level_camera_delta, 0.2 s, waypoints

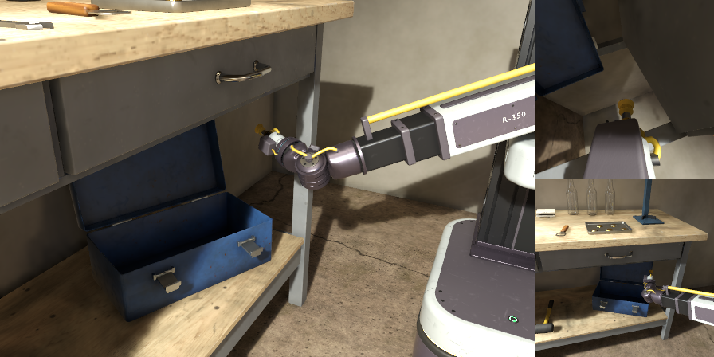R -15 329 1057, -61 -23 76, 14 -97 -18, 40. Camera 682, 1 40 92, 100 -2 0

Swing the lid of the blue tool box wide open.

done
